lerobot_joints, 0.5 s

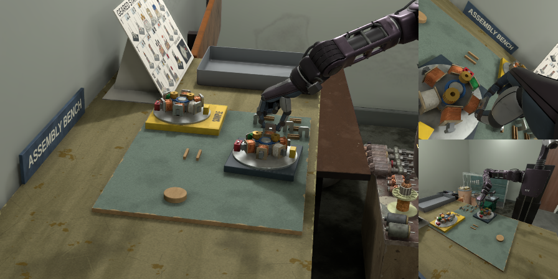R joints 87 91 -106 128 43 -47 61, 415 -327 81, 7 3 -100, 100 -6 7, 12, tips 14 23 104, 14 56 105, 5 38 52, -9 36 47, -18 35 43. Torso joints 673. Base. Camera 245 1136 734, 19 -88 -43, -97 -22 3
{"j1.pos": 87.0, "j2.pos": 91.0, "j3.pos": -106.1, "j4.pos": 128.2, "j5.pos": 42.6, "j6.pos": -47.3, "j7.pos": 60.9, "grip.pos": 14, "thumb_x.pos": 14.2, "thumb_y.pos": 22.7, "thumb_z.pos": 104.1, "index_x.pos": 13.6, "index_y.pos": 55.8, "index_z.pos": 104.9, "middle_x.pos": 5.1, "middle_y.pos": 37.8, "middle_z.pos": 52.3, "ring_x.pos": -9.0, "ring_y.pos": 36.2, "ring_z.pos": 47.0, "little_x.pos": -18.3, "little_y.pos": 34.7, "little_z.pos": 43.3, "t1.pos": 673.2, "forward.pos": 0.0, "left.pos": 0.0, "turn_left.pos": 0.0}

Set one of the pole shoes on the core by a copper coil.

{"j1.pos": 87.0, "j2.pos": 91.0, "j3.pos": -106.0, "j4.pos": 128.2, "j5.pos": 42.6, "j6.pos": -47.3, "j7.pos": 60.9, "grip.pos": 23, "thumb_x.pos": 14.1, "thumb_y.pos": 18.7, "thumb_z.pos": 104.2, "index_x.pos": 14.1, "index_y.pos": 60.0, "index_z.pos": 105.0, "middle_x.pos": 5.1, "middle_y.pos": 37.8, "middle_z.pos": 52.2, "ring_x.pos": -9.2, "ring_y.pos": 36.5, "ring_z.pos": 46.9, "little_x.pos": -17.7, "little_y.pos": 33.9, "little_z.pos": 43.9, "t1.pos": 673.2, "forward.pos": 0.0, "left.pos": 0.1, "turn_left.pos": 0.0}
